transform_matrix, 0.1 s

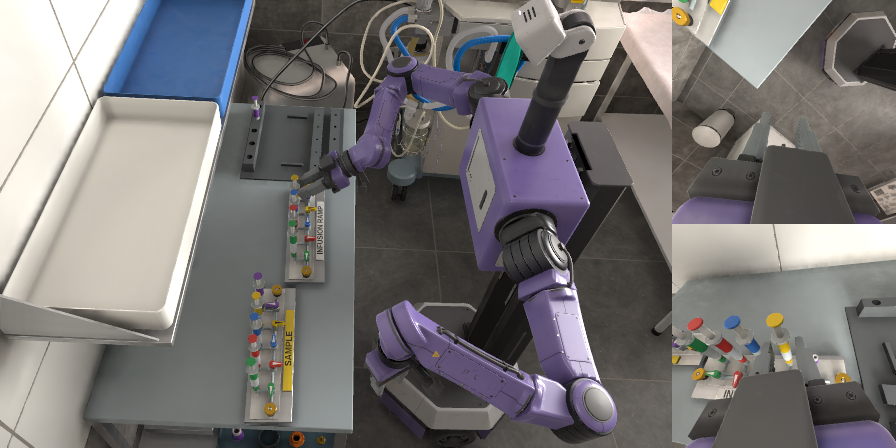R 544 -97 120, 85 16 -50, 19 -98 -1, 32. L 357 441 161, 0 0 -100, -86 -52 0, 38. Camera 496 864 1159, -3 -63 -78, -100 0 4
right matrix: 0.496 0.187 0.848 0.544 0.090 -0.982 0.164 -0.097 0.863 -0.005 -0.504 0.120; gripper: 0.032
left matrix: 0.516 -0.857 0.003 0.357 -0.857 -0.516 -0.001 0.441 0.002 -0.003 -1.000 0.161; gripper: 0.038

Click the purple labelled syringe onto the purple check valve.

right matrix: 0.497 0.182 0.849 0.515 0.087 -0.983 0.160 -0.126 0.864 -0.005 -0.504 0.139
left matrix: 0.516 -0.857 0.005 0.357 -0.857 -0.516 0.000 0.441 0.002 -0.004 -1.000 0.162
